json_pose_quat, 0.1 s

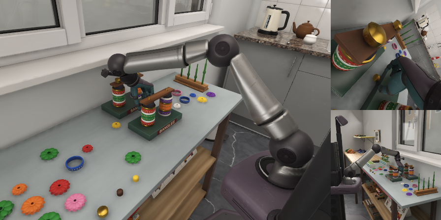R 582 215 62, -22 -13 -97, 52 -85 0, 29, tips 15 16 125, 15 76 125, 6 44 74, -10 40 66, -21 39 59. Base. Camera -120 596 536, 69 -49 -53, -54 -84 8
{"arm": {"position": [0.582, 0.215, 0.062], "rotation": [0.035, 0.954, 0.270, -0.123], "gripper": 0.029, "thumb": [0.015, 0.016, 0.125], "index": [0.015, 0.076, 0.125], "middle": [0.006, 0.044, 0.074], "ring": [-0.010, 0.040, 0.066], "little": [-0.021, 0.039, 0.059]}, "base": [0.000, 0.000, 0.000]}

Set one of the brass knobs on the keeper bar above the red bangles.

{"arm": {"position": [0.582, 0.215, 0.054], "gripper": 0.025, "thumb": [0.015, 0.021, 0.124], "index": [0.015, 0.070, 0.124], "middle": [0.006, 0.044, 0.073], "ring": [-0.010, 0.040, 0.065], "little": [-0.021, 0.039, 0.060]}}
